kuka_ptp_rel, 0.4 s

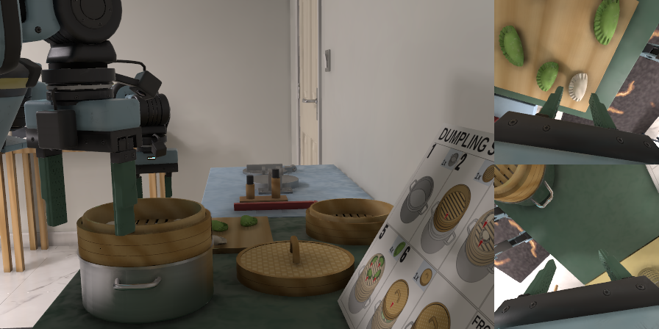R joints 142 49 -100 105 -74 93 -19, 497 -251 196, 0 1 -100, 96 -29 0, 81. L joints 109 89 -84 137 86 -86 -24, 334 375 63, 0 0 -100, -95 -31 0, 50. Torso joints 366. Base. Camera 760 -767 335, -18 97 -15, 98 18 -2

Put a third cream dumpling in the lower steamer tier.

L: PTP_REL {A1 -1.34, A2 0.19, A3 -0.79, A4 -0.12, A5 -1.30, A6 1.55, A7 0.05}
L: GRIP(45.5)
